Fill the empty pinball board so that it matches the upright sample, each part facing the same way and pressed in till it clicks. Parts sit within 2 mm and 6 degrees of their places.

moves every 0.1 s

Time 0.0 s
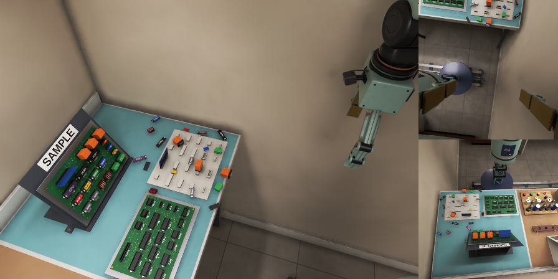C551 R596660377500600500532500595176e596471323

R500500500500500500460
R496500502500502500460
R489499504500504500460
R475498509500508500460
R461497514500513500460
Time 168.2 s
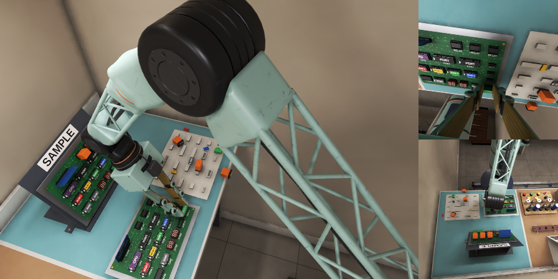C551 R474717358548586484531500595026e497556327

hold
hold
R500499500
R500494500
R500486500500499500500
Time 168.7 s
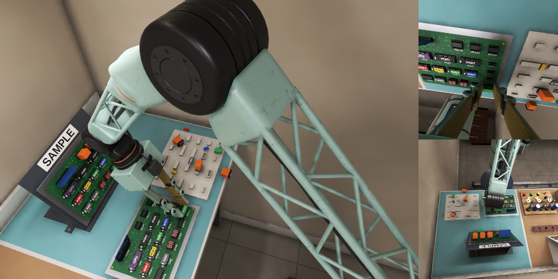C551 R474715358548586484531500595033e498555326

R501475502501498500500
R504469506501495500503
R509476516502486501500
R514488527504478502500
R519496536506470501500
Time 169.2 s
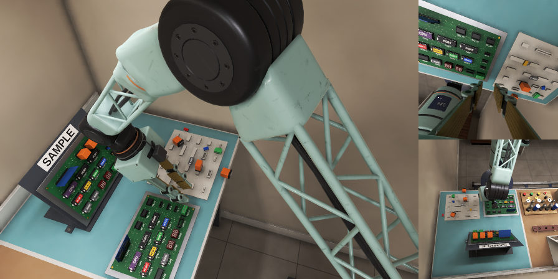C551 R479704367547588500507497600036e505546321

R523500542508464499500
R524503544509462497500
R524503543510463495500
R522503540509467493500
R518502536509470492500
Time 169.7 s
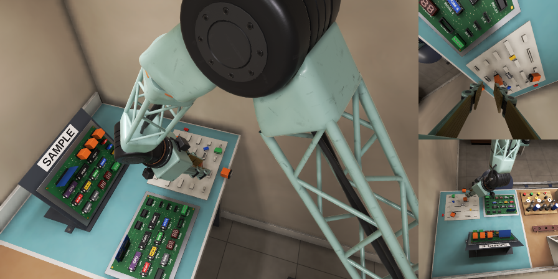C551 R492706389541582539445488583036e512539317

R518502533509473491500
R517503531509475490500
R517505531510476489500
R517506530510477489500
R516510530510478488500
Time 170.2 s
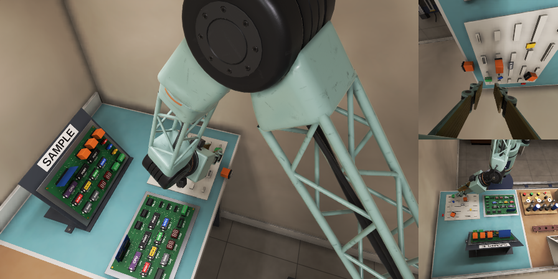C551 R502708406531567567413492549036e512541321

R515515529509479488500
R511515522507485490500
R508512513505491494500
R502507506503495497500
hold
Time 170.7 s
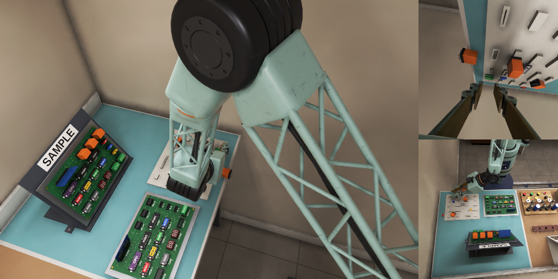C551 R506713414524558578404500530036e508550330

hold
hold
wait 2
R501506500
R501512500
R500515500
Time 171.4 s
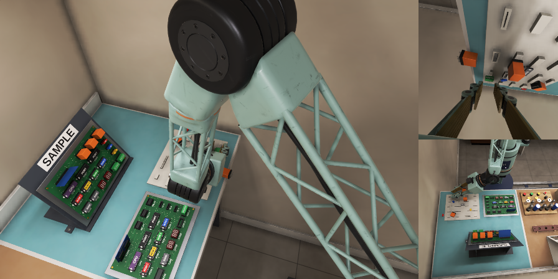C551 R506716414524558578405500530036e506552332

R500513500
R500509500
R500504500
hold
R500501500
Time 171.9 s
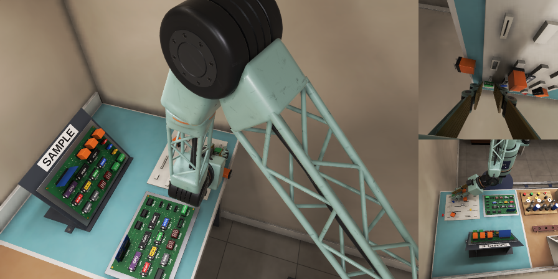C551 R506720414524557578405500530036e503555334

R500501500500500500489
hold
hold
hold
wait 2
R500493500
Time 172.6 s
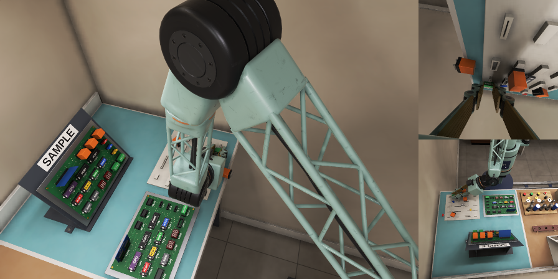C551 R506720414524557578405500530027e503556334

R499486499
R494476496496500500500
R487472494491500500500
R481476490486500501500
R475488488483499501500
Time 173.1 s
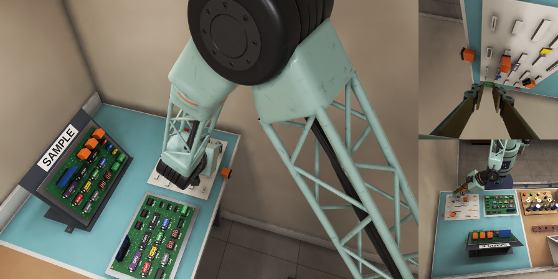C551 R500708411524568569404504529027e513543325

R473493488482499502500
R474496488483499502500
R476497489484499502500
R476499490484499503500
R477499491484499503500
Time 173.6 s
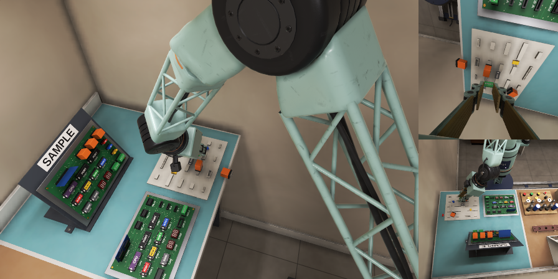C551 R486706405521586547404509526027e519537322

R477499491484498503500
R476499490483498503500
R476499489483499503500
R476501489483499504500
R473501488481498504500
